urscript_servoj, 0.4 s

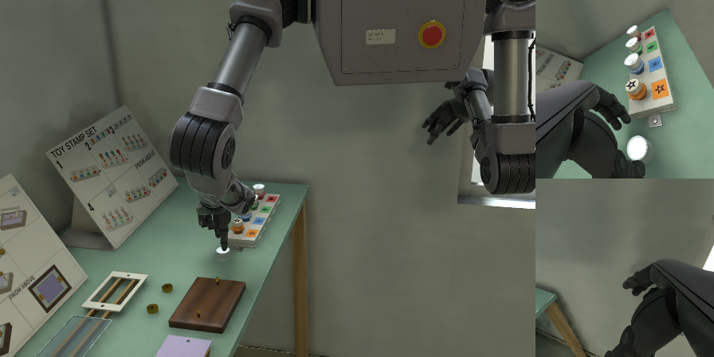R joints -23 0 138 21 -70 24, 361 -179 232, 10 57 -82, 98 -19 -1, 96, tips 15 -12 123, 26 105 124, 5 106 125, -16 106 122, -40 102 103. L joints -56 21 112 -16 -22 44, 152 365 54, 0 0 -100, -99 -16 1, 51, tips 15 -13 124, 23 -79 125, 5 -80 125, -11 -40 66, -27 -38 59. Torso joints 570. Base. Camera -1129 215 759, 92 2 -39, 1 -100 -4
servoj([-0.4002, 0.0016, 2.3999, 0.3712, -1.2280, 0.4253]) # right
rq_move(0) # right
set_thumb([0.015, -0.012, 0.123]) # right
set_index([0.026, 0.105, 0.124]) # right
set_middle([0.005, 0.106, 0.125]) # right
set_ring([-0.016, 0.106, 0.122]) # right
set_little([-0.040, 0.102, 0.103]) # right
servoj([-0.9825, 0.3609, 1.9466, -0.2861, -0.3800, 0.7620]) # left
rq_move(119) # left
set_thumb([0.015, -0.013, 0.124]) # left
set_index([0.023, -0.079, 0.125]) # left
set_middle([0.005, -0.080, 0.125]) # left
set_ring([-0.011, -0.040, 0.066]) # left
set_little([-0.027, -0.038, 0.059]) # left
set_torso([0.570])
set_base([0.000, 0.000, 0.0000])

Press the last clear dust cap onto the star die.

servoj([-0.4006, 0.0026, 2.3997, 0.3722, -1.2268, 0.4256]) # right
servoj([-0.9663, 0.3466, 1.9181, -0.2918, -0.3679, 0.7593]) # left
set_thumb([0.015, -0.014, 0.124]) # left
set_index([0.023, -0.080, 0.125]) # left
set_ring([-0.011, -0.041, 0.066]) # left
set_base([0.000, 0.000, -0.0004])
